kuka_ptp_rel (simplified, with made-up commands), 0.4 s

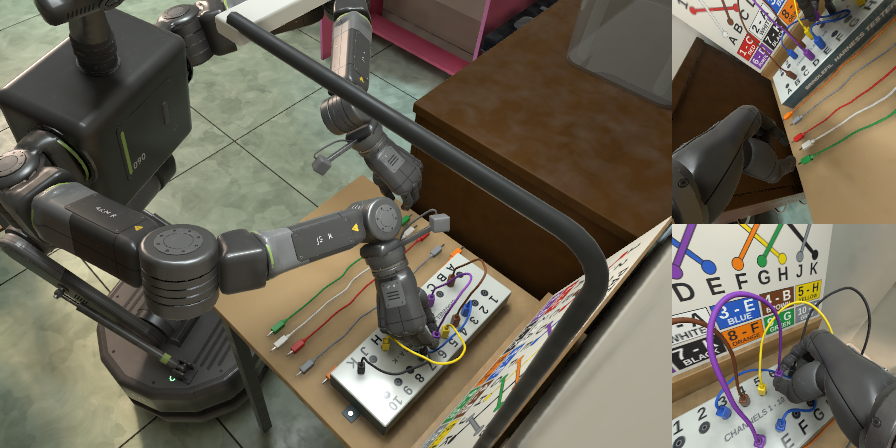R joints 108 12 -111 72 56 -82 150, 702 -106 87, 50 16 -85, 30 -95 0, 1, tips 15 36 124, 17 58 125, 7 45 62, -10 43 56, -22 42 51. L joints 113 38 -106 110 58 -71 59, 555 137 98, 7 25 -97, -95 30 0, 8, tips 15 -31 124, 16 -64 126, 6 -43 74, -10 -40 66, -22 -39 59. Torso joints 177. Base. Camera 714 -543 900, -24 57 -79, 92 39 0

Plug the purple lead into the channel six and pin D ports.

R: PTP_REL {A1 -0.44, A2 -0.27, A3 -0.04, A4 -0.34, A5 -0.27, A6 0.14, A7 0.18}
R: GRIP(0.0)
